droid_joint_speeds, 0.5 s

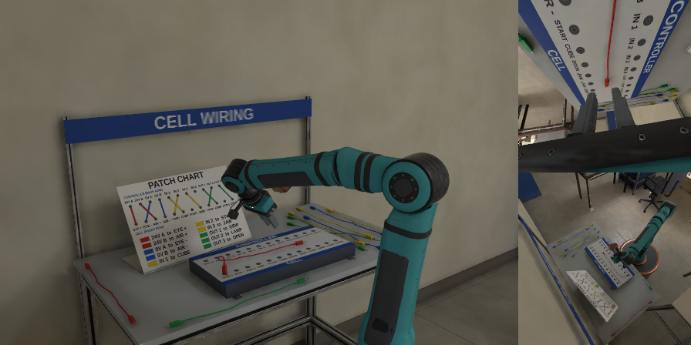R joints -13 -14 116 -36 84 102, 515 -32 157, 6 -59 -81, 99 11 0, 23. Camera -681 878 694, 79 -57 -24, -59 -81 -2

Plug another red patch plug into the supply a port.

[0.21, 0.20, 0.19, -0.51, 0.03, 0.45, 0.79]
